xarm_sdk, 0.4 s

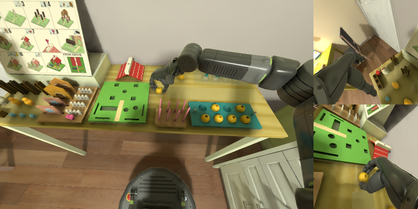R 544 2 825, 0 0 -100, 50 87 0, 33, tips 15 23 124, 23 71 126, 6 71 126, -10 41 66, -21 39 59. L 417 723 957, 0 0 -100, -8 -100 0, 96, tips 15 12 123, 21 -106 124, 4 -106 125, -13 -107 122, -28 -104 102. Base. Camera 165 5 1237, 57 2 -82, 2 -100 0
right.set_servo_cartesian([543.6, 2.3, 824.7, 180.0, -0.2, 149.9])
right.set_gripper_position(294)
right.move_thumb(15.2, 22.8, 124.4)
right.move_index(23.3, 70.6, 125.8)
right.move_middle(6.2, 71.3, 125.7)
right.move_ring(-9.7, 40.7, 65.6)
right.move_little(-21.0, 38.8, 59.2)
left.set_servo_cartesian([417.0, 722.5, 957.2, -180.0, -0.2, -4.8])
left.set_gripper_position(850)
left.move_thumb(15.1, 12.0, 123.1)
left.move_index(21.1, -105.7, 124.2)
left.move_middle(4.0, -106.2, 125.3)
left.move_ring(-12.5, -106.9, 121.6)
left.move_little(-28.1, -104.4, 102.2)
base.move(0.0, 0.0, 0.0)

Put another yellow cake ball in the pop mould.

right.set_servo_cartesian([543.7, 2.0, 824.4, 180.0, -0.2, 149.9])
right.set_gripper_position(117)
right.move_thumb(15.2, 26.7, 124.3)
right.move_index(23.3, 64.8, 125.8)
right.move_middle(6.2, 66.0, 125.6)
right.move_ring(-9.7, 39.7, 65.6)
right.move_little(-21.0, 38.8, 60.1)
left.set_servo_cartesian([416.9, 722.6, 957.1, -180.0, -0.2, -4.7])
base.move(0.1, 0.2, 0.0)
